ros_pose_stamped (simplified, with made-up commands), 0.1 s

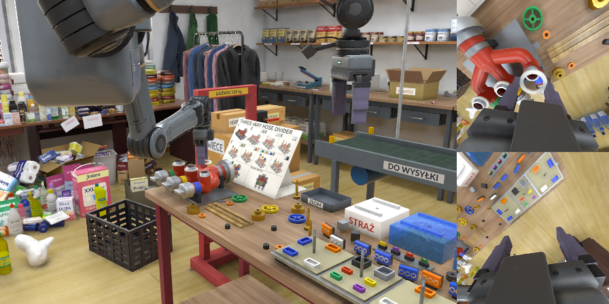R 529 -77 453, 0 0 -100, 0 -100 0, 94. L 264 626 171, 1 -1 -100, -25 -97 1, 52. Base. Camera 160 -923 606, 13 96 -25, 99 -13 -2
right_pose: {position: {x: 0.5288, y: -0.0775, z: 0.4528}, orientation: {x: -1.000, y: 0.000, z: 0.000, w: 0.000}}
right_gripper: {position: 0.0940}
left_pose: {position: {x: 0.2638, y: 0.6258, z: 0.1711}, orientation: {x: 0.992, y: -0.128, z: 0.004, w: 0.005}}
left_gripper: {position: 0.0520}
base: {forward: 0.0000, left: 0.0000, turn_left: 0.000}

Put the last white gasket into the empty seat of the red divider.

right_pose: {position: {x: 0.5291, y: -0.0776, z: 0.4529}, orientation: {x: -1.000, y: 0.000, z: 0.000, w: 0.000}}
left_pose: {position: {x: 0.2624, y: 0.6282, z: 0.1627}, orientation: {x: 0.992, y: -0.130, z: 0.002, w: 0.003}}
left_gripper: {position: 0.0423}
base: {forward: 0.0001, left: 0.0000, turn_left: 0.000}
